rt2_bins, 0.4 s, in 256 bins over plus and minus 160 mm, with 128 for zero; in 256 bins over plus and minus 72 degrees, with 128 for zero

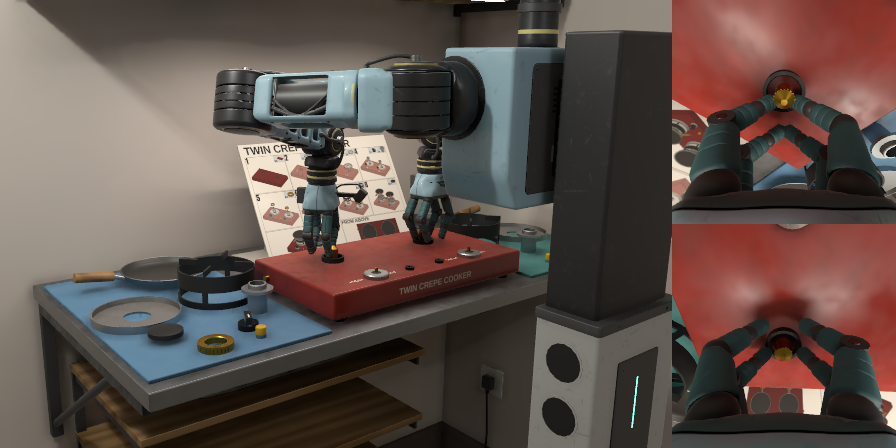R 425 -147 85, -1 0 -100, -6 100 0, 29, tips 19 -22 131, 19 23 131, -19 23 131, -19 -23 131. L 459 119 84, 0 0 -100, -65 76 0, 11, tips 19 14 130, 19 -14 130, -19 -4 127, -19 6 127. Base. Camera -664 938 464, 77 -59 -23, -60 -80 1

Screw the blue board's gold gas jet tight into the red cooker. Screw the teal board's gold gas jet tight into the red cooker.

0 138 130 128 128 127 203 188 128 128 128 128 128 128 128 128 128 128 128 128 128 128 128 128 128 128 255 128 128 128 128 128 128 128 128 128 128 128 128 128 128 128
